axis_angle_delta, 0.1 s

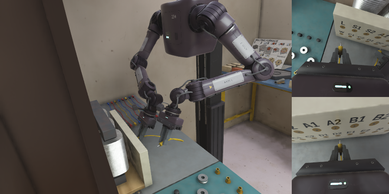R 432 104 911, 50 -1 -86, -2 -100 0, 13. L 390 284 972, 49 10 -87, 20 -98 0, 13. Base. Camera 700 924 1485, -34 -86 -38, -90 42 -12

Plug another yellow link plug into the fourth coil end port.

right position: 0.8 0.6 -2.1; rotation: 0.48 0.25 0.84 1.0; gripper: 0.0
left position: -0.1 0.9 -0.6; rotation: -0.04 0.03 -1.00 2.0; gripper: 0.0
base: 0.0 0.0 0.0
